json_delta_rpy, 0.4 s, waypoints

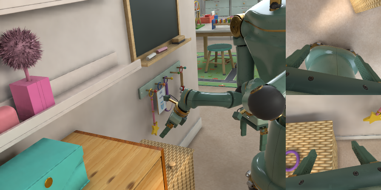R 593 -225 521, 49 -37 -79, -57 -82 3, 86. L 330 59 551, 0 0 -100, 0 -100 0, 110. Camera 923 891 1167, -20 -91 -37, -96 26 -12

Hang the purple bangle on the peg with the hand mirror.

{"right": {"position": {"x": 80.4, "y": 130.1, "z": -20.4}, "rotation": {"roll": 12.0, "pitch": 13.7, "yaw": 5.8}, "grip": 0.87}, "left": {"position": {"x": -0.1, "y": 0.1, "z": 0.1}}}
